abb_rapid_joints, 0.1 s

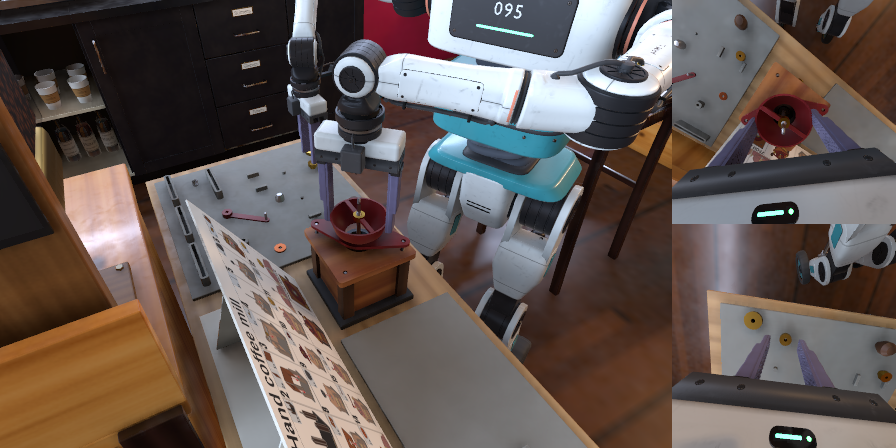R joints 64 105 -97 137 -111 63 -120, 217 -406 832, 0 0 -100, 42 91 0, 51. L joints 89 -2 -86 71 -92 93 -87, 468 -68 959, 0 0 -100, -34 94 0, 96. Torso joints 384. Base. Camera 933 272 1455, -57 -48 -66, -62 78 -3
T_ROB_R: MoveAbsJ [63.7,105.3,-97.5,136.7,-110.5,63.0,-119.5], vmax, fine, tool0;
T_ROB_R: g_MoveTo 50.7;
T_ROB_L: MoveAbsJ [88.7,-1.6,-86.4,71.2,-92.4,92.9,-87.5], vmax, fine, tool0;
T_ROB_L: g_MoveTo 96.0;
Set_torso [384.2];
Set_base [0.0,0.0,0.0];

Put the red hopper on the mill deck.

T_ROB_R: MoveAbsJ [63.7,105.3,-97.5,136.7,-110.6,63.0,-119.5], vmax, fine, tool0;
T_ROB_L: MoveAbsJ [88.8,-1.5,-86.2,71.3,-92.3,93.1,-87.4], vmax, fine, tool0;
T_ROB_L: g_MoveTo 86.0;
